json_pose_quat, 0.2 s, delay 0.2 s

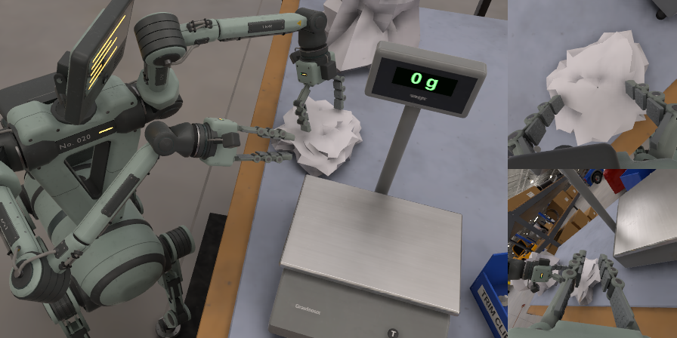R 494 265 1169, 32 91 -27, 43 -40 -81, 26. L 390 486 1055, 36 6 -93, 16 -99 0, 116. Camera 1055 -274 1920, -52 44 -73, 58 81 7
{"right": {"position": [0.494, 0.265, 1.169], "rotation": [0.542, -0.793, -0.091, -0.264], "gripper": 0.026}, "left": {"position": [0.390, 0.486, 1.055], "rotation": [0.014, -0.980, -0.077, -0.185], "gripper": 0.116}}

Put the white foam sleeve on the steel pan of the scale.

{"right": {"position": [0.498, 0.283, 1.160], "rotation": [0.546, -0.799, -0.057, -0.247]}, "left": {"position": [0.394, 0.477, 1.047], "rotation": [-0.011, -0.982, 0.043, -0.181]}}
